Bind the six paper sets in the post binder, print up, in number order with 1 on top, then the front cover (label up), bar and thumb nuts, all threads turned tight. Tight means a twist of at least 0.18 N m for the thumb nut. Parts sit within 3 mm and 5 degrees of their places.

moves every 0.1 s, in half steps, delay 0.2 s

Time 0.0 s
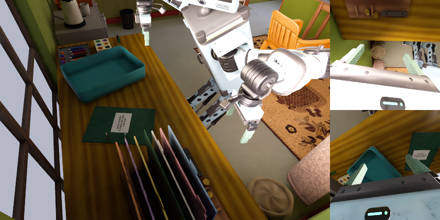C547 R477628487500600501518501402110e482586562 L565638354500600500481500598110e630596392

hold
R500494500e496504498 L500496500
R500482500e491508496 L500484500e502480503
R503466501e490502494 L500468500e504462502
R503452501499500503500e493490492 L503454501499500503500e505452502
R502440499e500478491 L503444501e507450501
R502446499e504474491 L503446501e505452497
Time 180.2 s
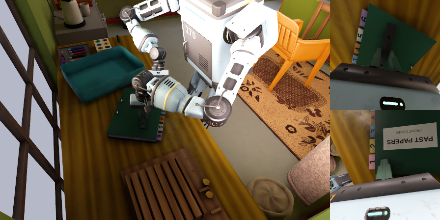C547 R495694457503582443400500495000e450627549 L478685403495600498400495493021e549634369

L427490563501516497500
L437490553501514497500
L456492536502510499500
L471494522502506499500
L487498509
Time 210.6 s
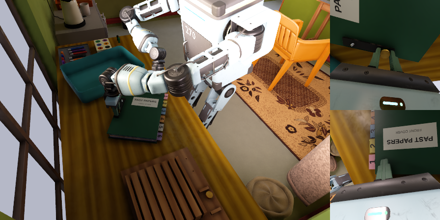C547 R495694457504582443400501494000e450627549 L444691417500600499490499401025e515619394

hold
L502502504502498499510
hold
hold
hold
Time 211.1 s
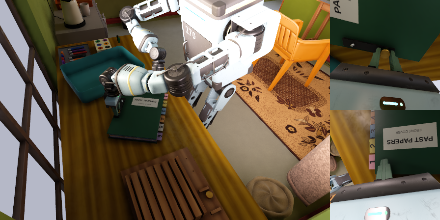C547 R495694457504582443400500494000e450627549 L444691417500600499489499401025e515619394

L499500498502492499500
L499500498502456499500
L500500500500416500500
L500500500500396500500e502500499
L500500500502392499500
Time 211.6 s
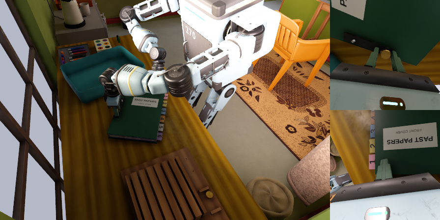C547 R495694457504582443400500494000e450627549 L444692417500600500512500401035e515619394

L499500498501392497500
L502504499501392497500
L500502500501392497500e500504500
L500500500501392497500
L498498501502392499500
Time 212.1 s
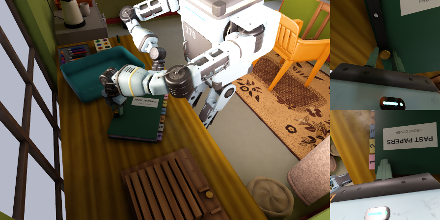C547 R495694457504582443400500494000e450627549 L444692417500600500590500457035e516621394

L500500500502392499500
L499502498501392497500e501504502
L500502500501392497500
L500500500501392497500
L500500500501392497500
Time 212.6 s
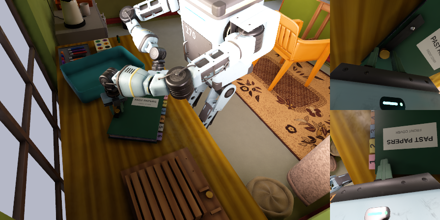C547 R495694457503582443400500494000e450627549 L444692417500600500585500553035e516622394

L498500501501392497500e501504502
L500500500499392498500
L499500498499392498500
L500500500502392499500
L500502500502392499500e504506503
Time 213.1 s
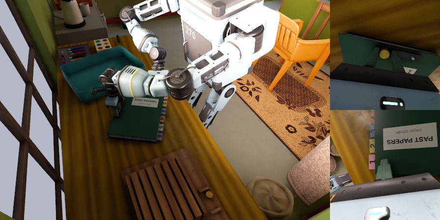C547 R495694457504582443400500494000e450627549 L444692417500600500510500599035e516624395

L499500498502392499500
L499500498502392499500
L501504502501392497500
L500500500501394497500e500508504
L500498500502394499500
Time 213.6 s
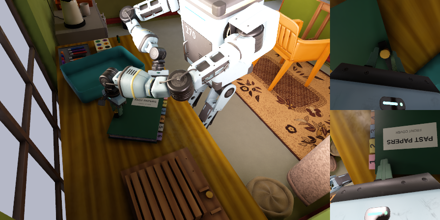C547 R495694457504582443400500494000e450627549 L444692417500600500415500553035e517627395

L499500498502392499500
L500502500501398497500
L500500500499436498500e499502503
hold
hold
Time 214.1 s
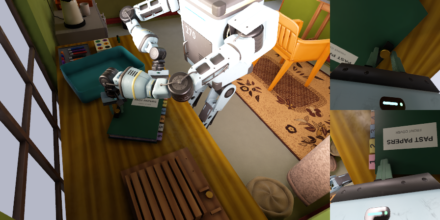C547 R495694457503582443400500494000e450627549 L444692417500600500407500462035e518630397

L498500501500500500465
hold
hold
L500500500
L500500500500508500500
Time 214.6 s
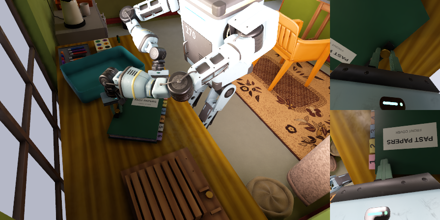C547 R495694457504582443400500494000e450627549 L444692417500600500409500459026e518630397

L500500500500546500500
L500500500501586502500
L500502500499604503500
L500502500499606503500e498486492
L500502500499608503500
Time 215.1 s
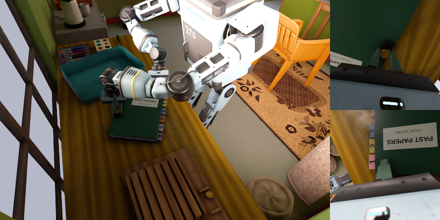C547 R495694457504582443400500494000e450627549 L444692417500600500400500501025e517629397

L498502501500608504500
L498502501500608504500
L498502501500608504500
L498502501500608504500e500490491
L498502501502608504500
